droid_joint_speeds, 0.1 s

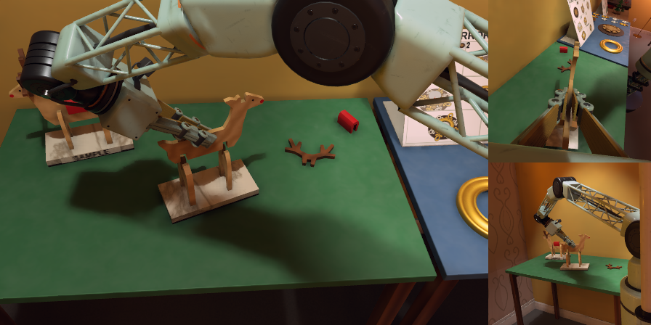R joints 26 66 53 150 -95 -39, 748 -536 194, -66 -24 -71, -34 94 0, 9. Torso joints 153. Camera 713 159 856, -5 -68 -73, -100 7 1

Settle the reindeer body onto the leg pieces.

[0.01, 0.02, 0.00, 0.00, 0.02, 0.00, 1.00, 0.000]
